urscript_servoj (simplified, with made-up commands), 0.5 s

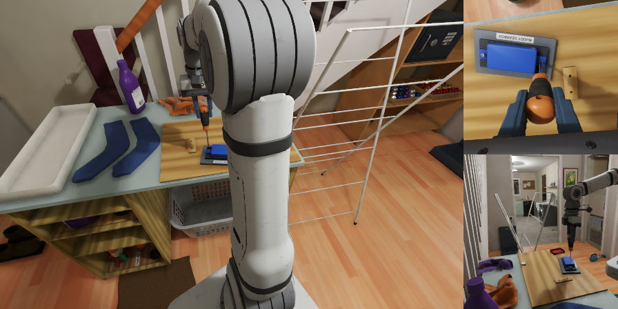R joints 14 10 97 -1 74 9, 515 -120 197, -2 -1 -100, 40 92 -2, 27. Torso joints 323. Camera -7 106 567, 60 -38 -70, -53 -85 0
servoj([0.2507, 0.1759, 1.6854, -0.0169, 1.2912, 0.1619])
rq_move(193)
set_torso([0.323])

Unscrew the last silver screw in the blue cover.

servoj([0.2560, 0.1734, 1.6890, -0.0110, 1.2897, 1.2249])
rq_move(216)
